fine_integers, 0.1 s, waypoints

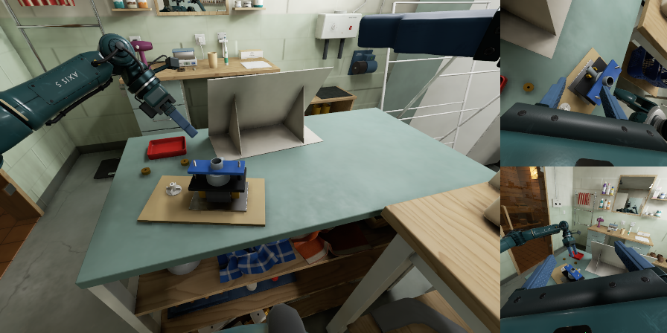R 361 -92 438, 62 78 -7, 75 -57 32, 110. L 562 231 180, 6 -58 -81, -80 -52 31, 64. Base. Camera 114 12 437, 77 11 -62, 14 -99 0
36067,-9248,43759,-16825,-11802,-18406,11000,56214,23091,17954,23189,-11328,4435,6409,0,0,0

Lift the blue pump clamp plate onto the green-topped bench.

36059,-9256,43764,-16835,-11797,-18415,11000,54217,21018,17712,21059,-13801,5956,6409,8,-24,5
